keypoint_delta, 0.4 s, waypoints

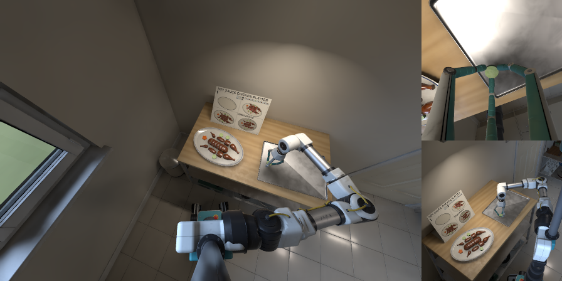R 408 974 359, 0 100 0, 22 0 -98, 29, tips 0 -21 199, 18 10 199, -19 11 199. Base. Camera 1036, -1 87 49, 100 1 0

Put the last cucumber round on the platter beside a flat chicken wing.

R347477536503500485495500514t500505499i493496498m507496498 B500500500
